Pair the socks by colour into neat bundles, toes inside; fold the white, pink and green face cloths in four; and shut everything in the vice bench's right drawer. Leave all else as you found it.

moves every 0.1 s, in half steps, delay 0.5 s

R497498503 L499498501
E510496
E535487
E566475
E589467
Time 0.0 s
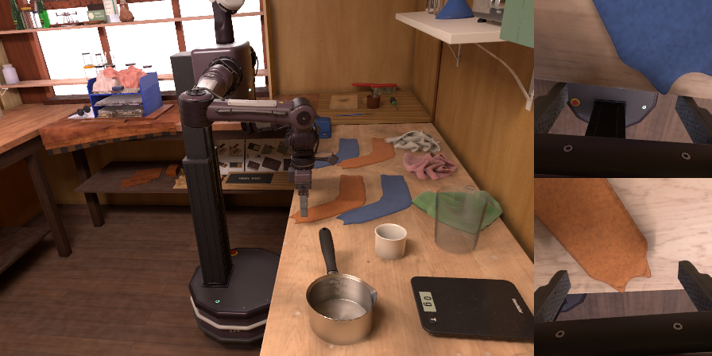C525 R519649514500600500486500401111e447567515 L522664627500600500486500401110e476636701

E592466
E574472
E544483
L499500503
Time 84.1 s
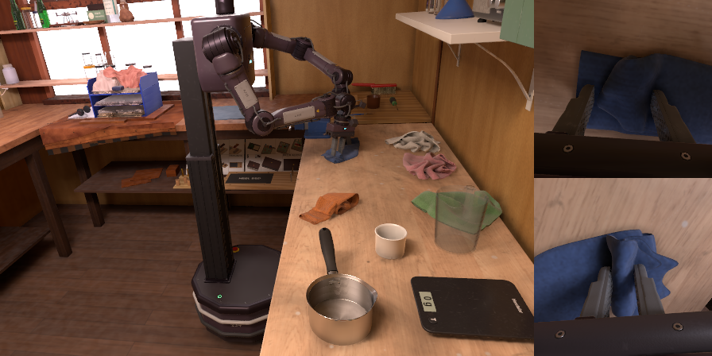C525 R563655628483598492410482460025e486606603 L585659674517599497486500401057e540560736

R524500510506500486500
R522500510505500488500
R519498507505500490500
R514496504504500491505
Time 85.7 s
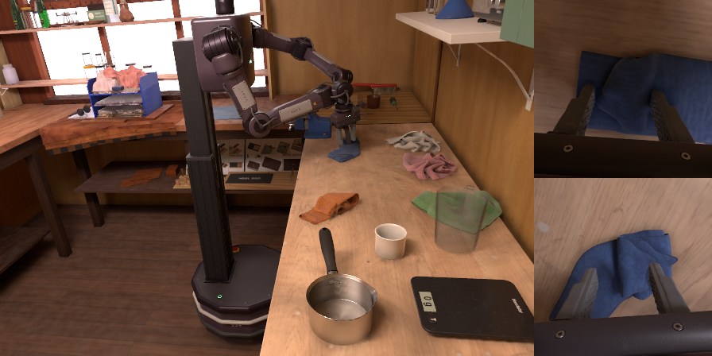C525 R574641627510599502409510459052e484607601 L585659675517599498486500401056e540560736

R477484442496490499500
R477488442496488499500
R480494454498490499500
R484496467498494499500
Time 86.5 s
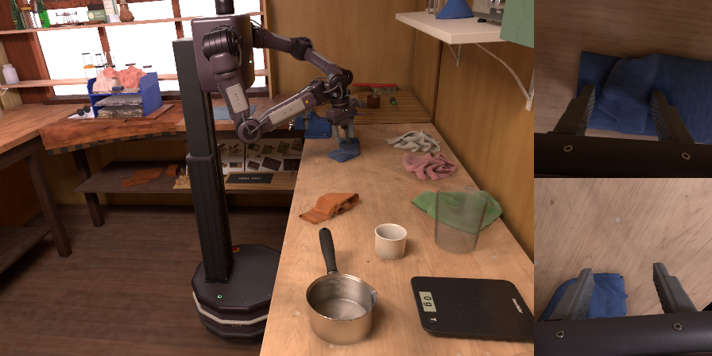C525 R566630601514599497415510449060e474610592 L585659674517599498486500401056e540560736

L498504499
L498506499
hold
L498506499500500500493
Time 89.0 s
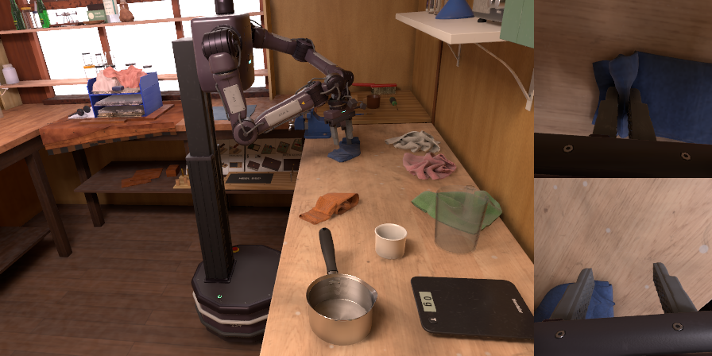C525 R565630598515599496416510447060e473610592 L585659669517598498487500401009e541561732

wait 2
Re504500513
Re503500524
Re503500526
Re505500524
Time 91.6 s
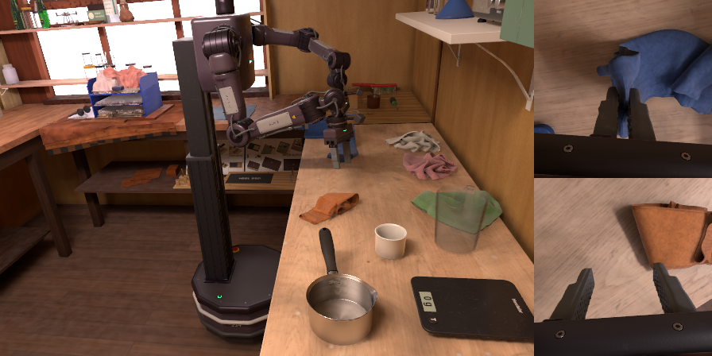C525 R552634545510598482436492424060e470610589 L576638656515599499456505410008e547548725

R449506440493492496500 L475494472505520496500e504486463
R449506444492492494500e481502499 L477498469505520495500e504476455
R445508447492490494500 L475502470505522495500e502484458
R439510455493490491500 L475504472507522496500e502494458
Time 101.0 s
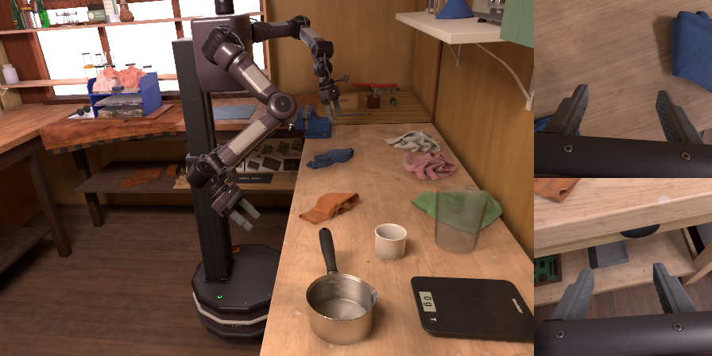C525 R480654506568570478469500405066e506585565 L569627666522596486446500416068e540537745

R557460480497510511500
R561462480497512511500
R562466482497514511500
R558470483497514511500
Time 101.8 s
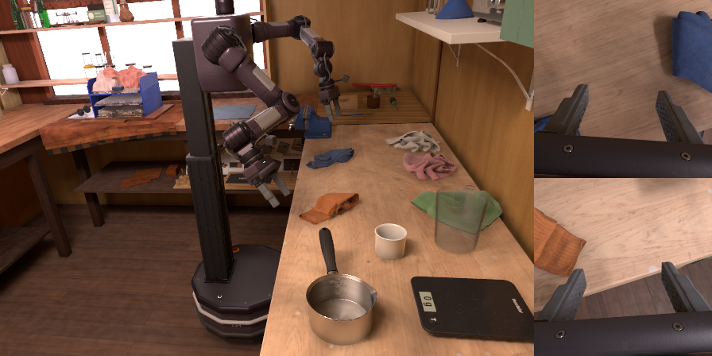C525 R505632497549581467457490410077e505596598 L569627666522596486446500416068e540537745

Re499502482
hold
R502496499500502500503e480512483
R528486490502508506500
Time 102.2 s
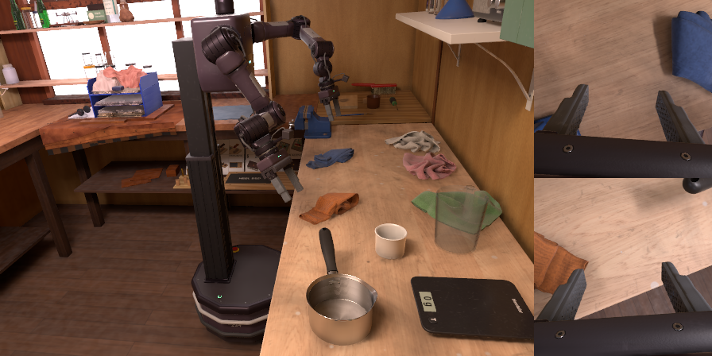C525 R510630496546582465454488412077e497601600 L569627666522596485446500416068e540537745

R554482485503514510500
R568488491503518512500
R570494499506518513500
R572500511509518510500
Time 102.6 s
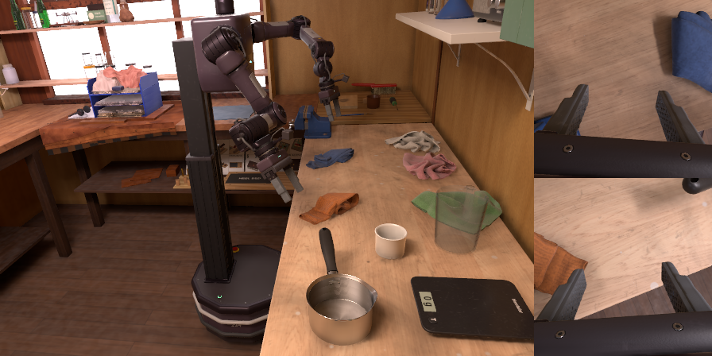C525 R511630496546582465454488412077e497601596 L569627666522596486446500416068e540537745

R571502521509520508500
R567504531509520508500
R561504539509520508500
R555504547510520507500
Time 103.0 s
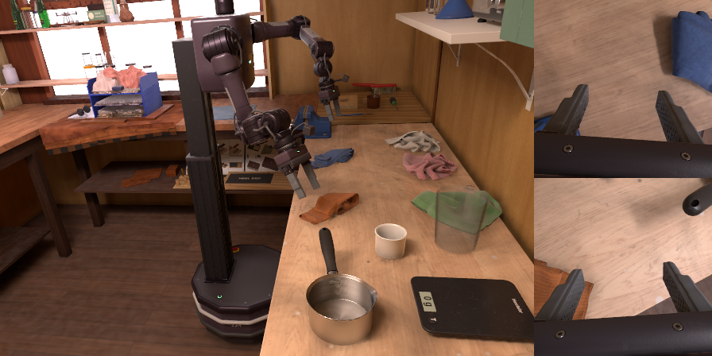C525 R525627493533587463445486418080e474610589 L569627666522596486446500416068e540537745

R547506555515520508500
R532510560519520509500
R516514562522518510500
R507522562524516510500
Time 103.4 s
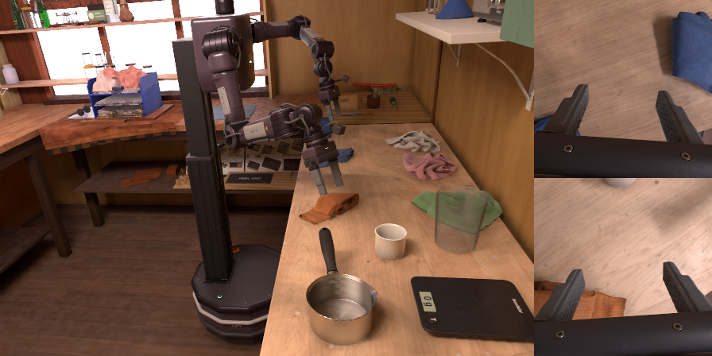C525 R540629499521591465433487427080e468608578 L569628666522597486446500416068e540537745

R504526559526514509500
R502530558527512509500e544496531
R501528554527510507500e543494534
R499520542520506505500e527496523
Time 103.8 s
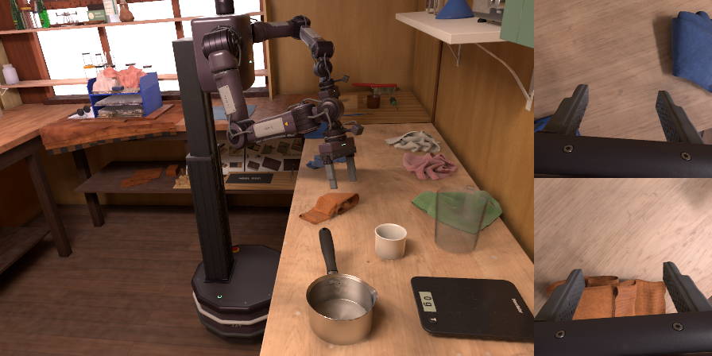C525 R548631512509596475424491436080e474607576 L569628666522596486446500416068e540537745

R497512526511502503500e516496512
hold
hold
R498498501
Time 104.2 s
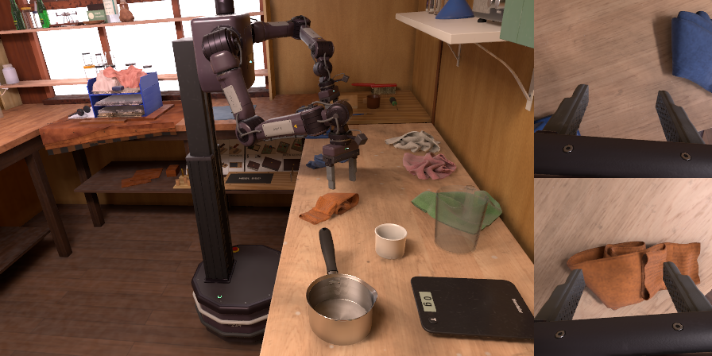C525 R549637523502600492418497442080e480607581 L569627666522596486446500416068e540537745

hold
R501498502500500500504
R501500504
R502500506500500500513
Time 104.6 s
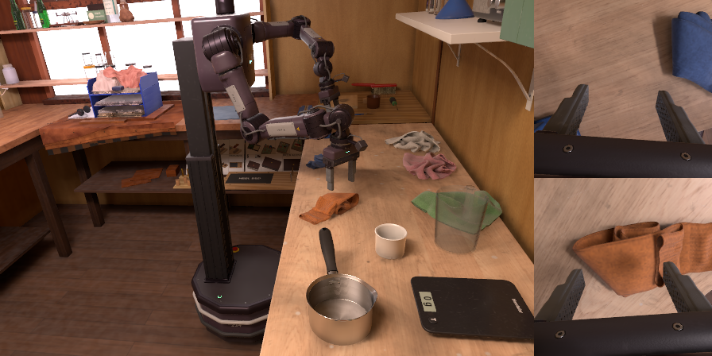C525 R549640527500600500417500444080e483606585 L569627666522596486446500416068e540537745

R503504510
R506508515499498498519
R507512517499496498500
R505514517500496500508
R504522515
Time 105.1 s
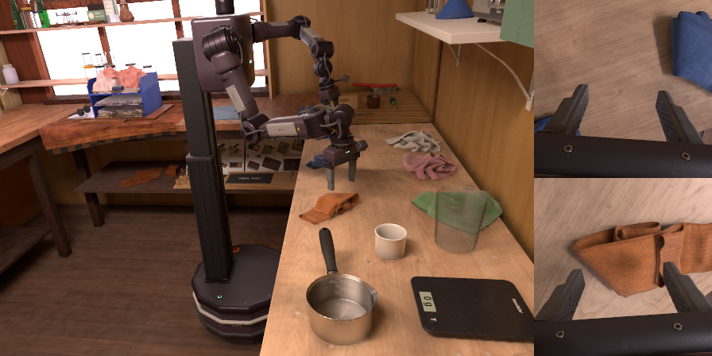C525 R549640528500600500417500444080e483606585 L569627666522596486446500416068e540537745

R503528512502498499500
R499532504
R498532501
R496522499
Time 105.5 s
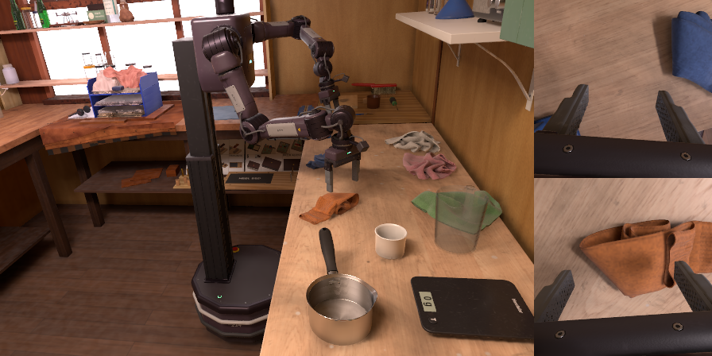C525 R551642530500600500418500442102e483607586 L569627666522596486446500416068e540537745

R496512499
R496508499
R493506498
R488508495
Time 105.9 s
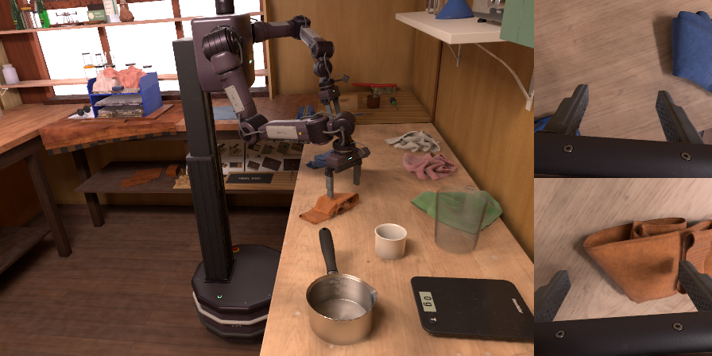C525 R552648532500600500419500441110e481607586 L569627666522596486446500416068e540537745

R485510492
R485508492
R485506492
R485506492
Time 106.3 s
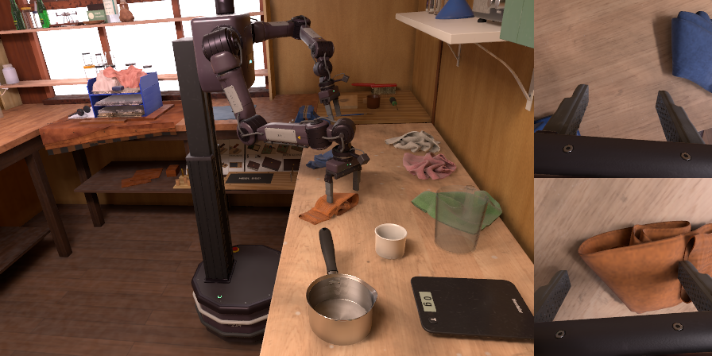C525 R551652532500600500419500441110e480607586 L569627666522596486446500416068e540537745

R487508491
R490510495
R493508498
hold
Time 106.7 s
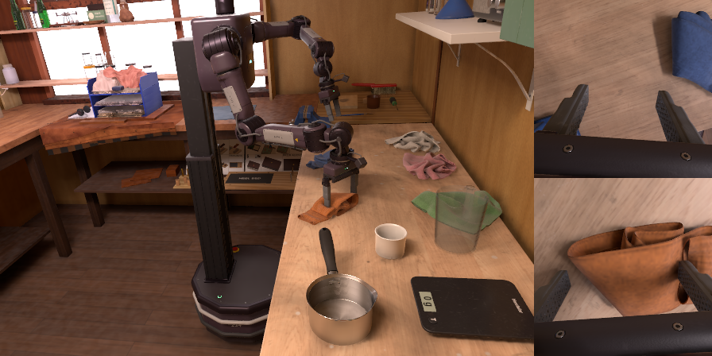C525 R548655530500600501419500441110e478608585 L569627666522596486446500416068e540537745

hold
hold
hold
hold
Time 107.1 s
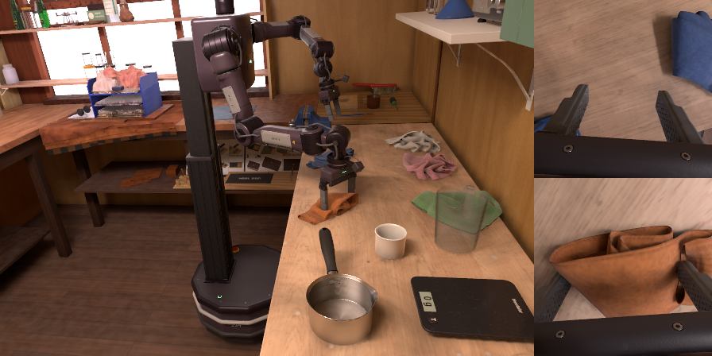C525 R546657528500600500419501441110e477608585 L569627666522596486446500416068e540537745

R498500501
R498504501
R498506501
R499506502
R499506502
R498508501500500500489
hold
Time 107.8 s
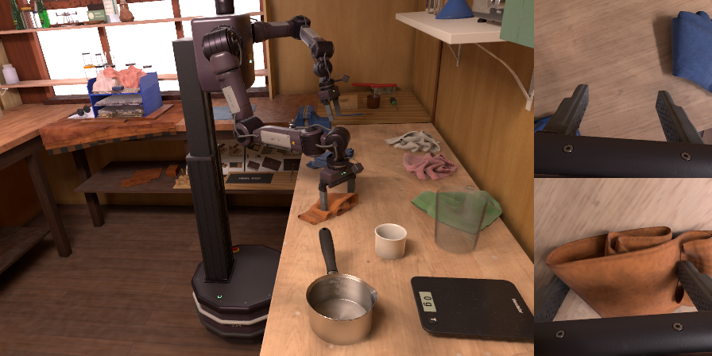C525 R546657528500600500419500441110e477608585 L569627666522596486446500416068e540537745

R497504503
hold
hold
hold
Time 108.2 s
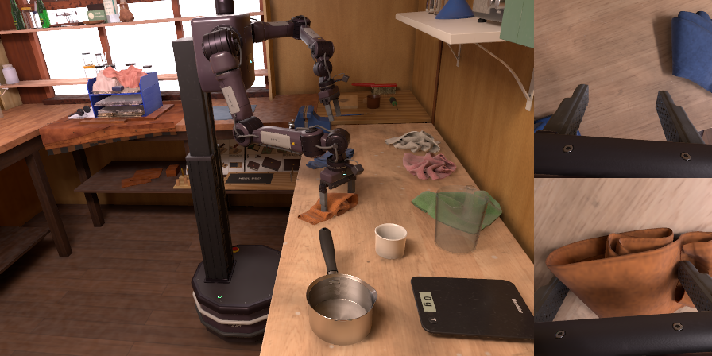C525 R546659528500600500419500441110e477608584 L569627666522596485446500416068e540537745

R501504502501500498490
R501506502
R499506504501500498497
hold
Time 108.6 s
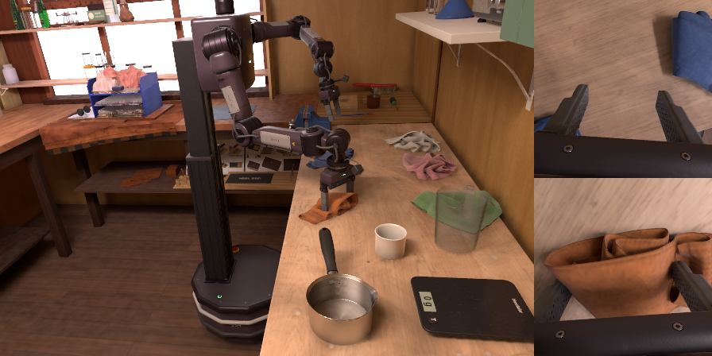C525 R546659528499600499419499441100e476608584 L569627666522596485446500416068e540537745

R499506502503500497490
hold
R499506504502498499490
hold
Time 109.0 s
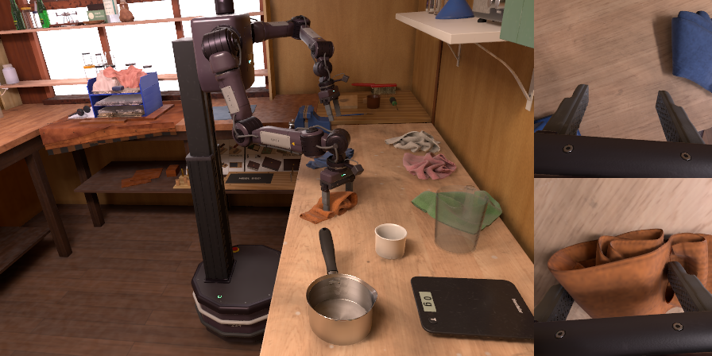C525 R546659528499600499419499442087e476608584 L569627666522596485446500416068e540537745

R499504504501500498497
hold
R499506504503500497490
hold
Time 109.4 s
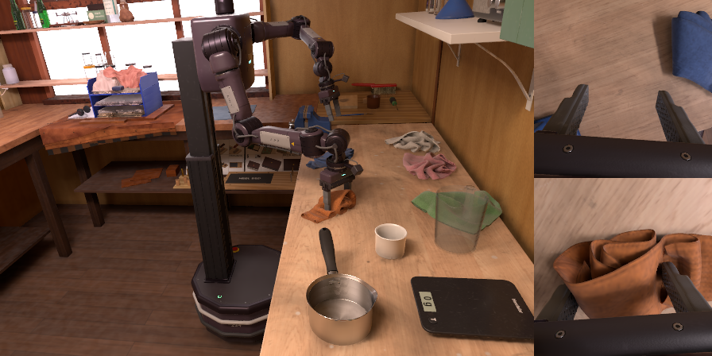C525 R546659528500600499419499442071e476608584 L569627666522596485446500416068e540537745

R499506504502500499490
R499506504502500499490
R499506502501500498497
hold
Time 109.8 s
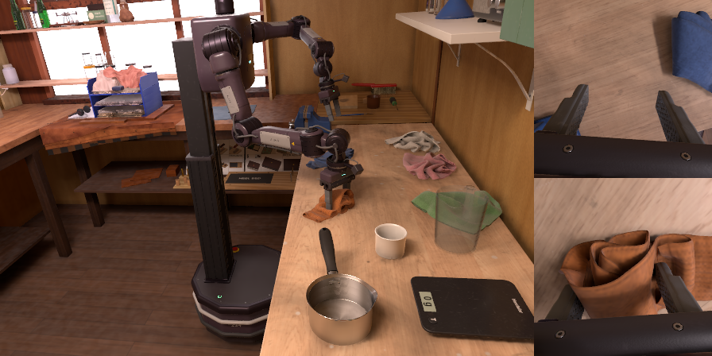C525 R546659528500600499419499441056e476608584 L569627666522596486446500416068e540537745

R499504504
hold
hold
hold
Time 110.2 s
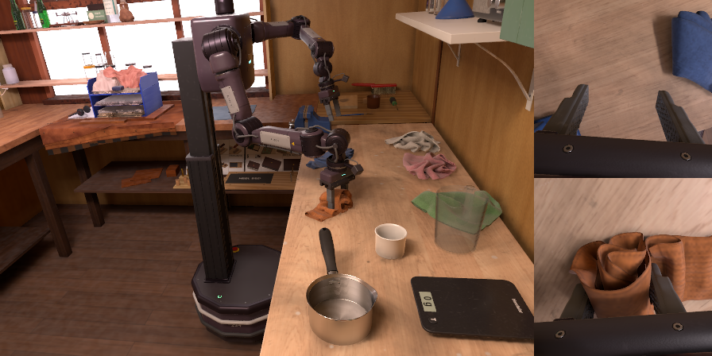C525 R546659528500600499419499442047e476608584 L569627666522596485446500416068e540537745

R499504502502498499490
hold
R499504504502500499497
hold
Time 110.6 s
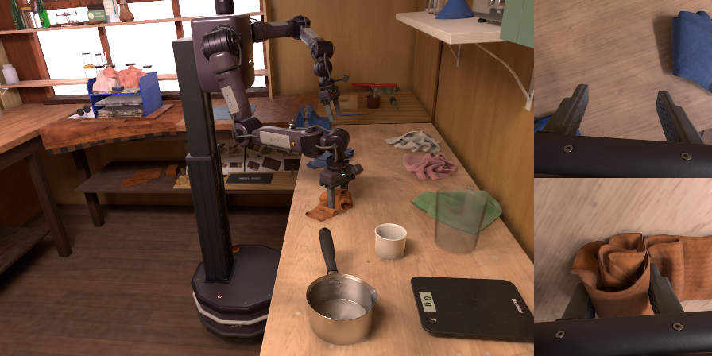C525 R546659528500600499419500442045e476608584 L569627666522596486446500416068e540537745

R501504502502500499490
R499506502502500499490
R499506504501500498495
R499504504
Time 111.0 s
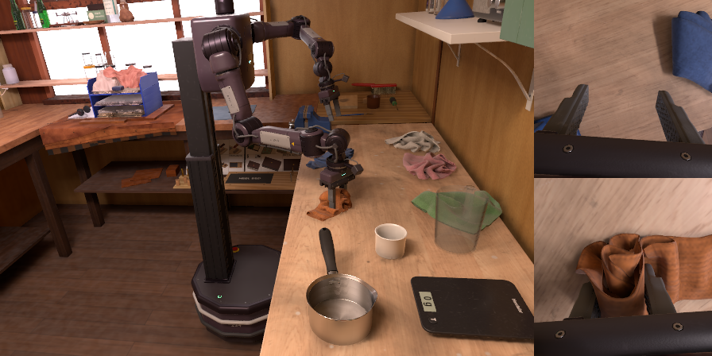C525 R546659528500600499419499441034e476608584 L569627666522596485446500416068e540537745

hold
hold
R499506502500500500490
R499506502500500500490
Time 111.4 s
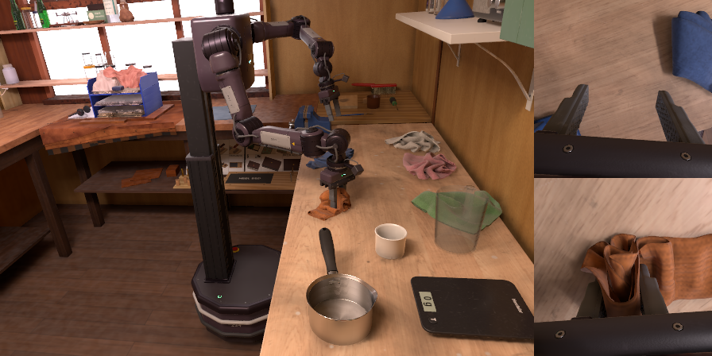C525 R546659528500600500419500442027e476608584 L569627666522596485446500416068e540537745

R499506504502498499490
R499506502502498499490
R499506502502500499490
hold
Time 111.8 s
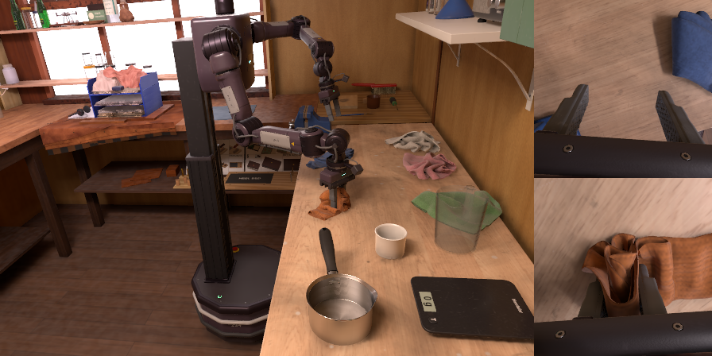C525 R546659528500600499419500442022e476608584 L569627666522596486446500416068e540537745

R499506504502500499490
R499506504502500499490
R499506502501500498490
hold
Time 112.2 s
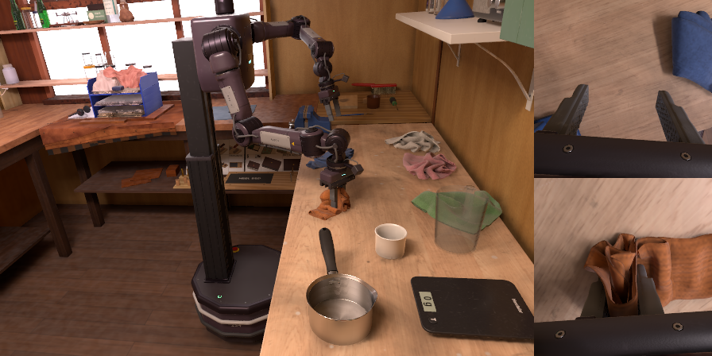C525 R546659528500600500419500441021e477608584 L569627666522596485446500416068e540537745

R499506504500498500500
hold
hold
hold
hold
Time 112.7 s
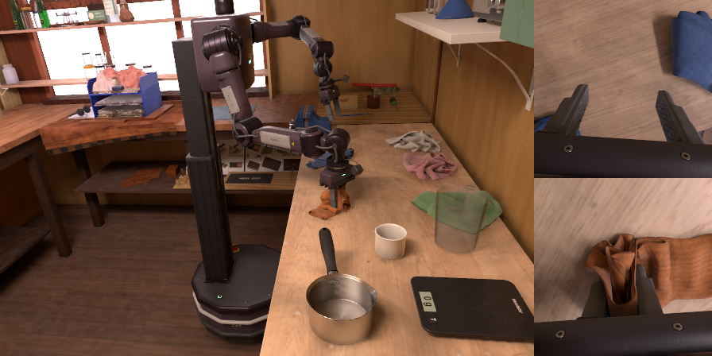C525 R546659528500600500419500442020e477608584 L569627666522596485446500416068e540537745

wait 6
R498494501501502498500
R499484502501504496500
R502466499502508493500
R504448491502514493500
R506440484502518491500
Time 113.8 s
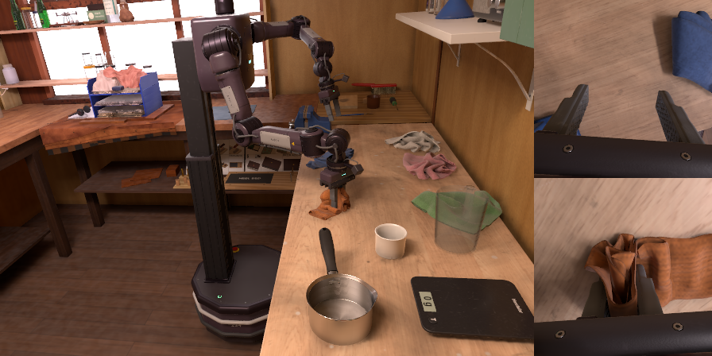C525 R546659528500600499419499441020e476608584 L569627666522596485446500416068e540537745

R507442479499522490500
R510446470499524490500
R512452463500526492500
R515458458500528492500
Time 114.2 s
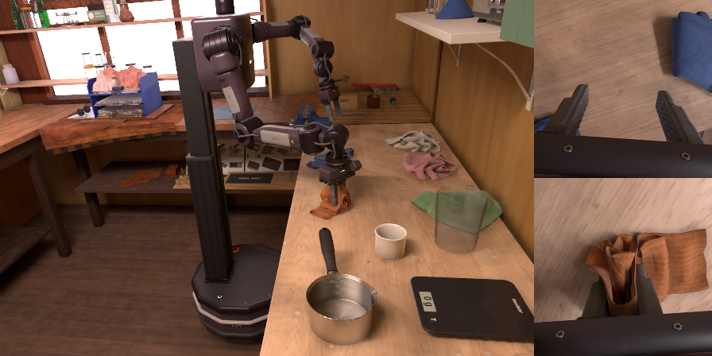C525 R547653527504600500416503445020e477608586 L569627666522597486446500416068e540537745

R516464454497528490500
R517472449497528490500
R518480447500528492500
R519488445500528492500
